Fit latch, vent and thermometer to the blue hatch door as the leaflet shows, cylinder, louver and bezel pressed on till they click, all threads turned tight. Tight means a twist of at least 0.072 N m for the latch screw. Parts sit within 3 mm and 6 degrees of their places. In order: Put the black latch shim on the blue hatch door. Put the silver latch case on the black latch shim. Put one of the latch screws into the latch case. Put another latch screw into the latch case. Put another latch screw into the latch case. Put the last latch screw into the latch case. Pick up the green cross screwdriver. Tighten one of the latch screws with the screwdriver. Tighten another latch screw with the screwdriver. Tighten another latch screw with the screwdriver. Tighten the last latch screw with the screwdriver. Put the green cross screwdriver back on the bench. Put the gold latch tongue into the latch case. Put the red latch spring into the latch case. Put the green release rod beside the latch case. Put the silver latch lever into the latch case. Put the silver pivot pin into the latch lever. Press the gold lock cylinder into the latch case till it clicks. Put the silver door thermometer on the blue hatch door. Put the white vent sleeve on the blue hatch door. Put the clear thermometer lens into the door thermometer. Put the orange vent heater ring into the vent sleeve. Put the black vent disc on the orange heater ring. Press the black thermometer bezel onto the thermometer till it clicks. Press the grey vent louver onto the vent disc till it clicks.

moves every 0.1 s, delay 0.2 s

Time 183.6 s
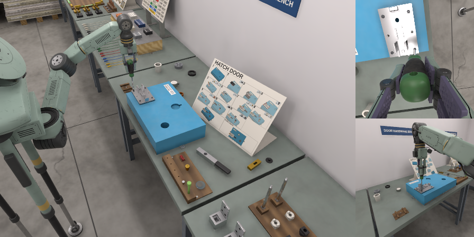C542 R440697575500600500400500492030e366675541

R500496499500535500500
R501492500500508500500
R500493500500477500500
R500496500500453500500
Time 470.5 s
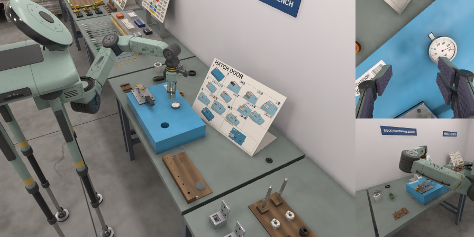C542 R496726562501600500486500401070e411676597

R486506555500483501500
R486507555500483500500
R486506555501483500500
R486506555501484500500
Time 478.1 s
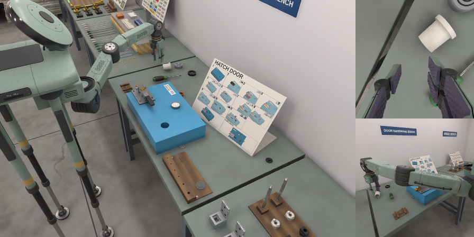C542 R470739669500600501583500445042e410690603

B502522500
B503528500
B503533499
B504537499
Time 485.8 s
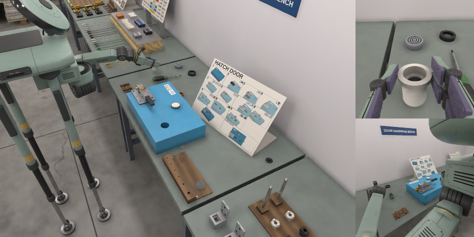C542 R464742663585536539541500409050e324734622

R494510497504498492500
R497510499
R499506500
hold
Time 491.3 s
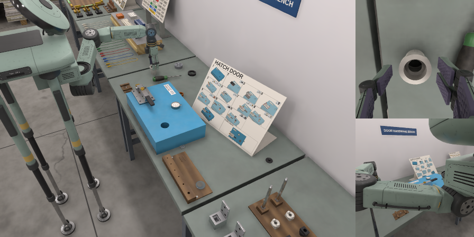C542 R463746662500600500544500410069e375686639

hold
R500499500500500500473
hold
hold
hold
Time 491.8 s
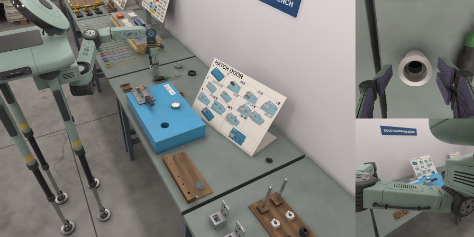C542 R463747662500600500544500410067e375687639

hold
hold
hold
hold
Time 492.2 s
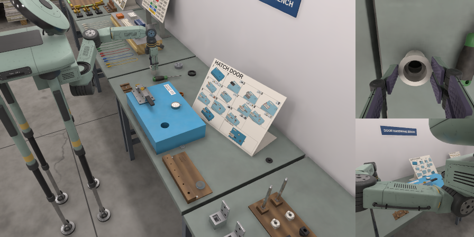C542 R463747662500600500544500410050e375687639

R500499500500500500490
R500492500
R500484500
R499482500
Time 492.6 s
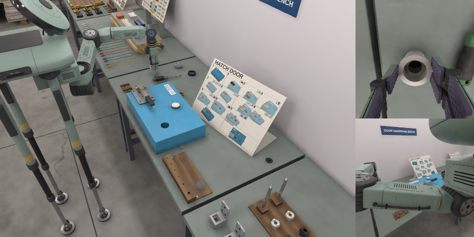C542 R463746662500600500544500410050e375686639

R500485500
R500492500
hold
R500500500
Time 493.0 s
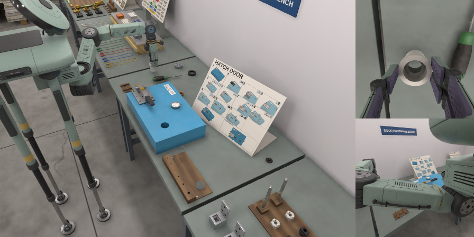C542 R463739662500600500544500410050e375683638

hold
R500498500
R500491499
R500481497
R502470488500502500500
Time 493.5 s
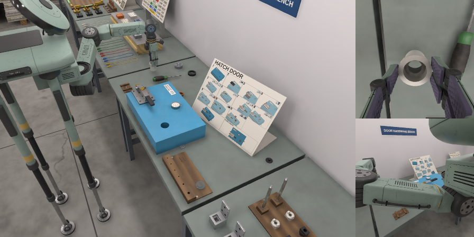C542 R463738662500600500544500410050e375683638

R504464476500506500500
R507472462500511500500
R509483451500515500500
R510491445500517501500
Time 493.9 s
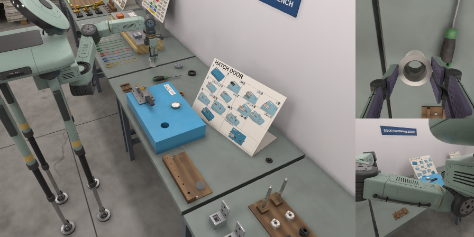C542 R464725655501600501539500408050e376676636

R510495445499516501500
R510496444499516500500
R510496444499516500500
R510496444499516500500e520508503
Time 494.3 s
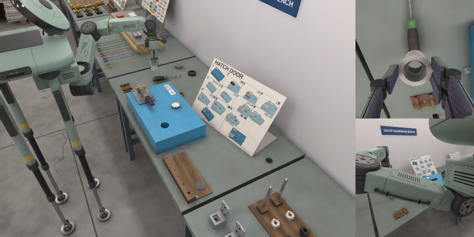C542 R468722631500600501515501401050e379673634

R510495444499516500500e525513504
R510496444499516500500
R510496445499516500500
R510495444499516500500
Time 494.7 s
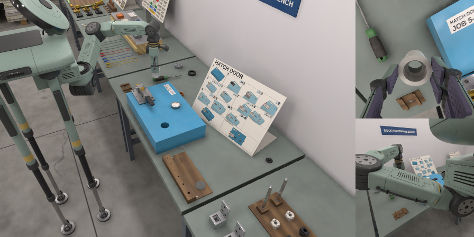C542 R472720606500600501490501400050e389675634

R510495445499516500500
R510496444499516500500
R510496445500516500500
R510495445500516500500e544506485
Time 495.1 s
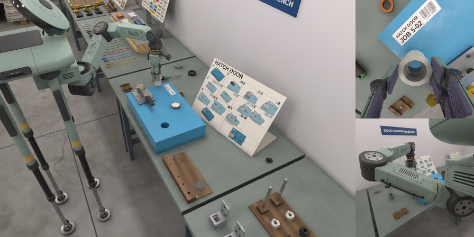C542 R476718581500600500466500406050e403672629

R510495444499516500500e547511483
R510496444499516500500e544504477
R510496445500515500500e539496472
R510495444500516499500
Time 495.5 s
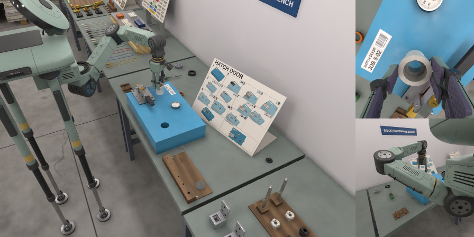C542 R480716557500600500444500417050e423673620

R510496444499516499500
R510496446499515500500
R510496446499516500500
R510497445500516499500
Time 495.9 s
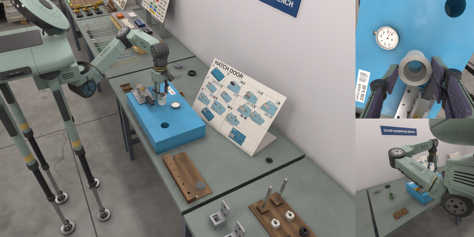C542 R484714532500600500426500433050e439671604

R509501448500515499500
R506512462499511499500
R504521477499507500500
R503521490499503500500
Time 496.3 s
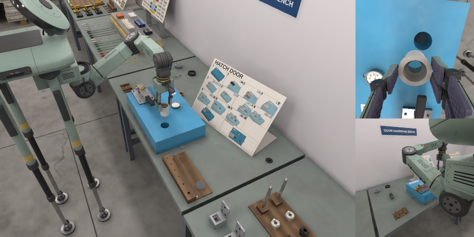C542 R487713511500600501413500450050e448670590

R501514497
R500507500
hold
R500500501
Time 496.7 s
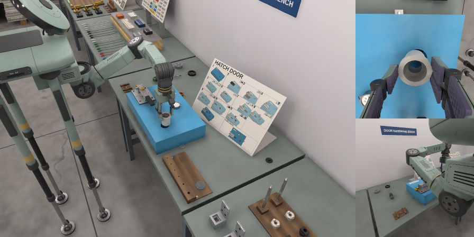C542 R489721504500600500410500455050e452674586

hold
hold
R499502501
R498503502
R499504502
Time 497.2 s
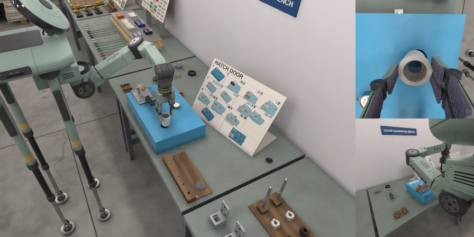C542 R488722505500600500410500455050e452674586

R500505501
R500506500
R500506500
R500505500
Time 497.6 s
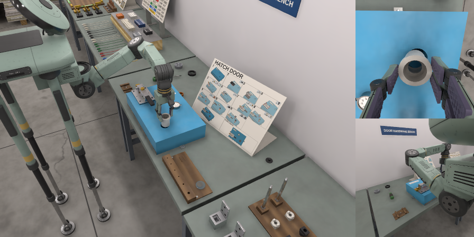C542 R488724505500600500411500455050e452675587

R500500500
hold
hold
hold
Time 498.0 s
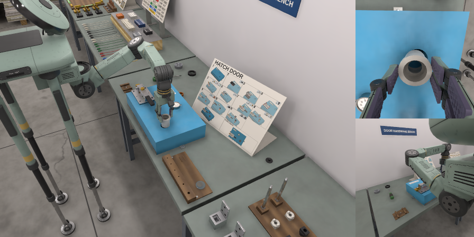C542 R488724505500600500410500455050e452675587

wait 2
R500501500
R499502499
R499502500
R500502501
hold
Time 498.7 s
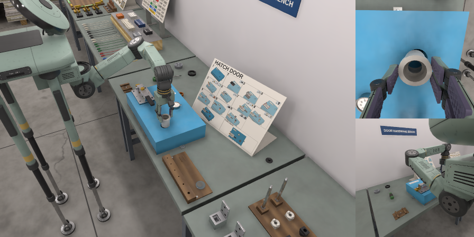C542 R488724505500600500411500455050e452675587

R501502502
R502502501
hold
R501502499
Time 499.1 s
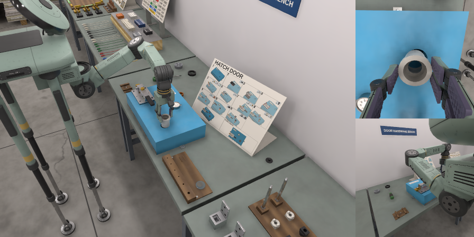C542 R488724505500600500410500456050e452675588

hold
R500502498
hold
R499502499
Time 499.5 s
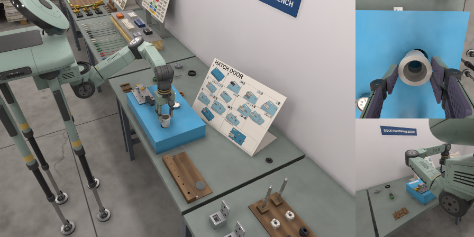C542 R488724505500600500411500455050e452675587

R499502500
hold
R500502501
hold
hold
